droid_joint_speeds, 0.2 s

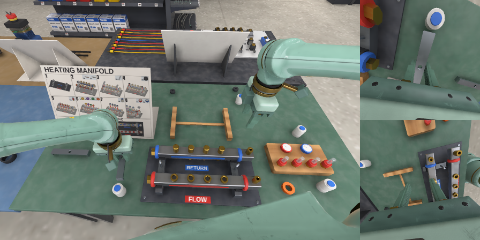R joints 94 68 -101 123 114 -97 10, 371 -302 221, 1 0 -100, -97 26 -1, 48. L joints 75 31 -105 100 93 -82 89, 402 131 66, 0 0 -100, 16 99 0, 23. Torso joints 449. Base. Camera 106 -16 628, 59 -14 -79, -23 -97 0

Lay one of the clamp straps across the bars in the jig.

[0.00, -0.01, 0.00, 0.00, 0.00, 0.00, 0.01, 0.56, 0.25, -0.35, 0.01, 0.28, 0.30, -0.31, 0.50, 1.00, 0.000, 0.000, 0.000, 0.00]
